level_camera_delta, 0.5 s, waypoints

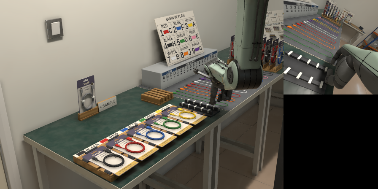R 348 653 1493, -12 99 10, 72 2 70, 10, tips 22 35 129, 23 77 131, 8 53 89, -13 48 79. Base. Camera 679, -1 37 93, 100 4 0

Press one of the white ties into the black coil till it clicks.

R496509504501500500499t500500500i500501500m500500500r500500500 B500500500
